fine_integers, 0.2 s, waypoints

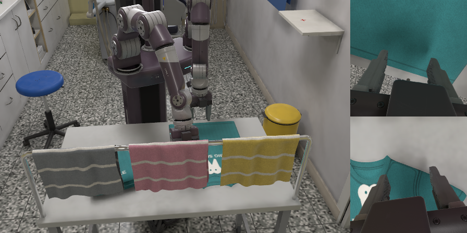R 572 -249 893, 39 -17 -90, -39 -92 1, 66. L 357 -17 861, 9 -3 -100, -35 -94 0, 66. Base. Camera 1277 -783 1696, -68 47 -57, 57 82 -1
57217,-24856,89305,29186,-5901,6522,6604,35699,-1681,86129,30720,-5544,1422,6604,0,0,0

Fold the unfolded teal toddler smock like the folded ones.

58052,-24349,87714,28930,-6438,6711,6604,33983,-3214,85978,30429,-6323,1568,6604,-11,4,2
